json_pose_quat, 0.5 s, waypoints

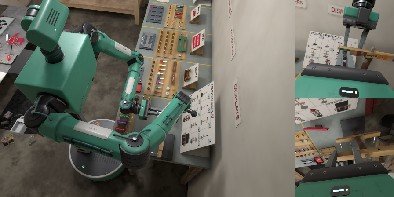R 586 -10 287, -17 1 -98, -1 -100 -1, 50. L 532 21 276, 100 0 -1, 0 -100 0, 9. Base. Camera 538 -515 1299, -8 51 -85, 99 17 1
{"right": {"position": [0.586, -0.010, 0.287], "rotation": [0.004, -0.996, 0.007, 0.088], "gripper": 0.050}, "left": {"position": [0.532, 0.021, 0.276], "rotation": [0.002, 0.711, 0.000, 0.704], "gripper": 0.009}, "base": [0.000, 0.000, 0.000]}

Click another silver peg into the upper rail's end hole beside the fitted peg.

{"right": {"position": [0.584, -0.010, 0.285], "rotation": [0.003, -0.994, 0.000, 0.105]}, "left": {"position": [0.529, 0.020, 0.277], "rotation": [-0.001, 0.710, 0.001, 0.704], "gripper": 0.000}}
